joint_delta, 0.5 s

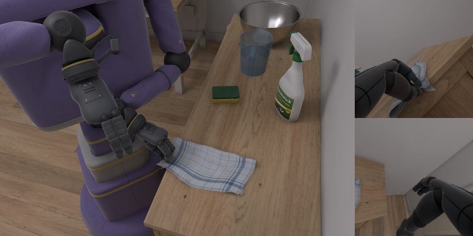R joints 101 14 -93 101 -120 86 -91, 504 -1 1093, 0 0 -100, 100 0 0, 83, tips 17 -11 104, 26 92 107, 7 92 107. L joints 18 13 -65 101 -45 -103 92, 401 122 816, 34 26 -91, -73 -54 -42, 0, tips 17 -30 106, 26 -44 107, 7 -44 107. Torso joints 389. Camera 913 -23 1492, -67 25 -70, 44 89 -9

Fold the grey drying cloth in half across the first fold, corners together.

R501500500500500501500500 L493494585581578485399500t503474490i500518491m500512495
